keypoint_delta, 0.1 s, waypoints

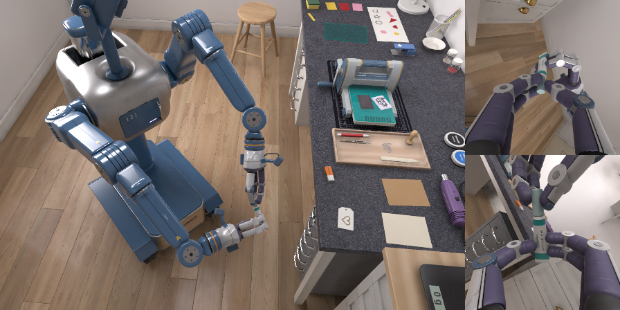R 92 894 450, 89 4 45, 26 -85 -45, 12, tips 0 -17 129, 12 12 130, -12 13 130. L 66 858 498, 0 70 -71, -38 -66 -65, 3, tips 0 11 145, 12 -8 146, -12 -11 146. Camera 1002, 0 79 61, 100 0 0

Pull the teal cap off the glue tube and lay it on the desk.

R501500499503489495496510506t500518488i500487492m500486493 L497496505503503503500497497t500483492i500514493m500513495
